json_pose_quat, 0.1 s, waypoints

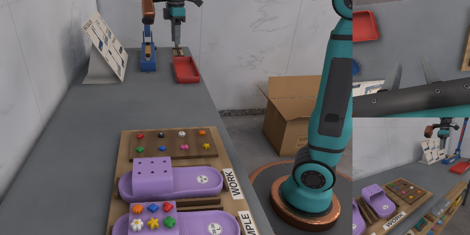R 505 -375 247, 0 0 -100, 1 100 0, 41. Camera 742 639 512, -20 -84 -50, -97 23 0
{"arm": {"position": [0.505, -0.375, 0.247], "rotation": [0.002, -0.005, -1.000, 0.000], "gripper": 0.041}}

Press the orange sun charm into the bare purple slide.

{"arm": {"position": [0.504, -0.338, 0.236], "rotation": [0.000, 0.000, -1.000, 0.000], "gripper": 0.033}}
